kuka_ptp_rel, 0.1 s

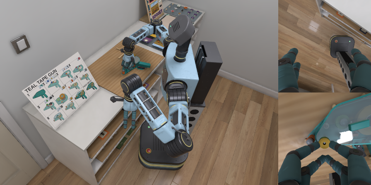R joints 72 75 -76 132 -95 90 12, 355 -254 67, -1 0 -100, -72 -70 0, 16, tips 18 -16 130, 19 16 130, -19 6 130, -19 -3 130. L joints 168 85 -131 127 -61 115 -44, 302 331 274, 0 0 -100, 0 -100 0, 112, tips 19 66 131, 19 -66 131, -19 -66 131, -19 66 131. Torso joints 624. Base. Camera 279 882 1064, -1 -66 -75, -100 -4 6

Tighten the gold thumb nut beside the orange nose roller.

R: PTP_REL {A1 -0.45, A2 -0.67, A3 0.62, A4 -0.75, A5 -0.23, A6 0.02, A7 12.25}
R: GRIP(0.6)
